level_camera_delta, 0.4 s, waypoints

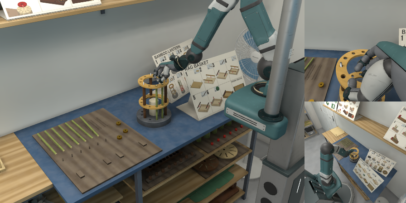R 6 658 1399, -58 78 -23, -38 -2 92, 9, tips 18 30 106, 18 64 107, 7 43 74. Base. Camera 1764, -1 48 88, 100 2 0

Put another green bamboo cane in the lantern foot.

R498489499500501499497t500502500i500498500m500500500 B500500500
